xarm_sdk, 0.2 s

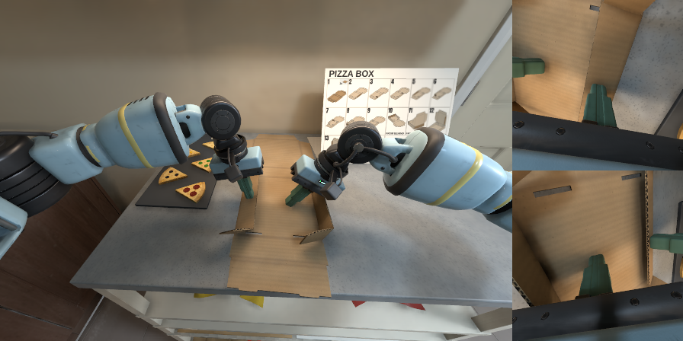R 531 -71 15, 3 50 -86, 3 86 50, 0. L 540 37 30, 0 -24 -97, 4 97 -24, 0. Base. Head 3 39. Camera 223 4 362, 78 4 -63, 5 -100 0
right.set_servo_cartesian([531.1, -71.4, 15.4, 149.9, 0.5, 177.6])
right.set_gripper_position(0)
left.set_servo_cartesian([539.7, 37.4, 30.2, -165.8, 0.4, 177.8])
left.set_gripper_position(0)
base.move(0.0, 0.0, 0.0)
head.move(2.8, 39.0)

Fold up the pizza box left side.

right.set_servo_cartesian([530.3, -70.5, 3.6, 150.6, -0.1, 177.8])
left.set_servo_cartesian([539.7, 58.4, 47.2, -166.0, 0.4, 177.8])
base.move(-0.1, 0.1, 0.0)
head.move(2.7, 38.9)
